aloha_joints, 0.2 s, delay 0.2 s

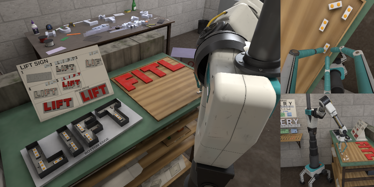R joints 45 135 -109 114 -71 32 1, 14 -590 906, 0 1 -100, -78 62 0, 21, tips 0 -17 199, 15 9 200, -15 9 199. Torso joints 434. Base. Camera 98 352 1549, 23 -76 -60, -96 -27 -3
[0.787, 2.365, -1.904, 1.996, -1.237, 0.559, 0.013, 0.12, 0.000, -0.017, 0.199, 0.015, 0.009, 0.200, -0.015, 0.009, 0.199, 0.434, 0.000, 0.000, 0.000]

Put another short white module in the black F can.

[0.785, 2.354, -1.913, 1.992, -1.244, 0.546, 0.022, 0.12, 0.000, -0.016, 0.199, 0.014, 0.008, 0.200, -0.014, 0.008, 0.199, 0.434, 0.000, 0.000, 0.000]
